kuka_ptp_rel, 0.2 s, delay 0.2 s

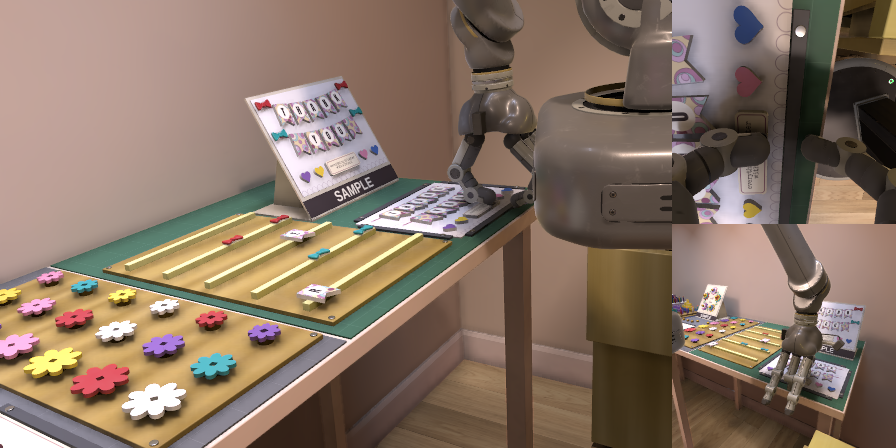R joints 23 41 -47 127 39 41 82, 225 -369 4, -6 2 -100, -94 33 6, 24, tips 0 -23 156, 30 124 157, 0 24 161, -30 123 158. Torso joints 715. Camera 151 700 321, 29 -91 -30, -96 -28 -9

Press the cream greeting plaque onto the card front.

PTP_REL {A1 0.03, A2 0.03, A3 -0.02, A4 -0.07, A5 -0.03, A6 0.05, A7 -0.01}
GRIP(30.6)
SET_thumb({thumb_x 0.0, thumb_y -1.7, thumb_z 0.3})
